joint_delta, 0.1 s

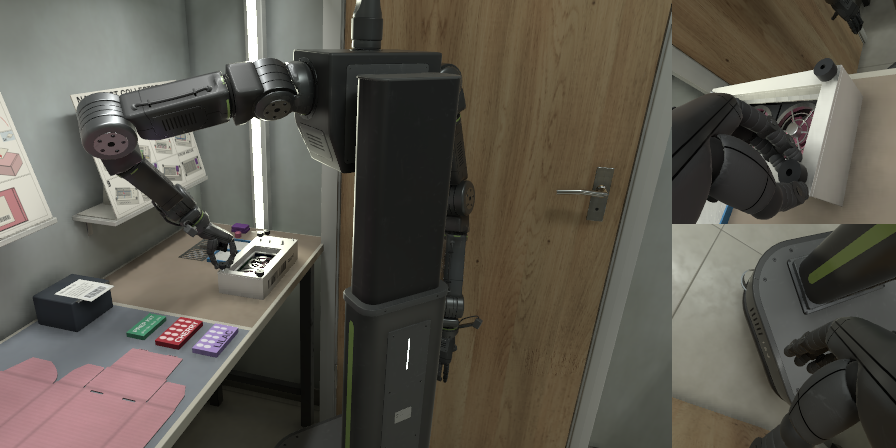R joints 2 22 -118 37 -31 -17 26, -1 -290 511, 29 -49 -82, -41 71 -57, 81, tips 13 -10 103, 18 89 104, 3 90 105, -11 90 102, -24 88 86. L joints 41 81 -96 115 107 -27 -84, 257 278 842, 0 1 -100, -4 100 1, 14, tips 12 -25 104, 20 -51 105, 5 -52 105, -9 -36 47, -18 -35 43. Torso joints 830. Base. Camera -882 587 1400, 81 -46 -36, -48 -88 2

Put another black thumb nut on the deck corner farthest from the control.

Rt500500500 L541427527446476252299487t502490497i499504499m500505498r500500500l501501501 B500500500
